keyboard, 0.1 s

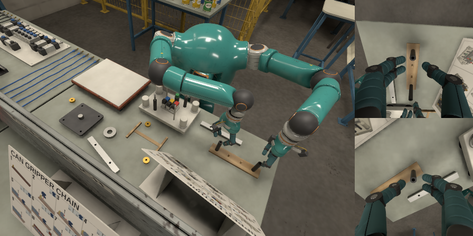R 244 648 411, -1 100 0, -47 -1 88, 34, tips 0 -26 146, 12 25 147, -12 25 147. L 404 634 315, 0 100 -1, -52 -1 -85, 34, tips 0 26 146, 12 -25 147, -12 -25 146. Base. Camera 765, 7 79 61, 100 -8 0

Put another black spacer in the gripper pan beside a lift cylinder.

R> f1 x1
